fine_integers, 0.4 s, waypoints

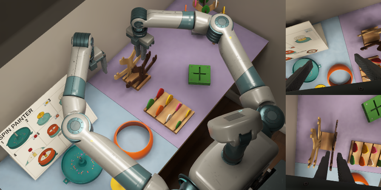R 738 -175 246, 0 0 -100, -99 -14 0, 22. L 750 99 307, 0 0 -100, 0 -100 0, 128. Camera -81 495 1636, 40 -33 -86, -67 -75 -3
73782,-17497,24615,-23729,20567,68,2170,74956,9942,30749,-31415,5,20,12800

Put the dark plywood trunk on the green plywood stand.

73764,-17529,14365,-23727,20562,-62,2170,74966,9968,30726,-31417,-2,6,12800
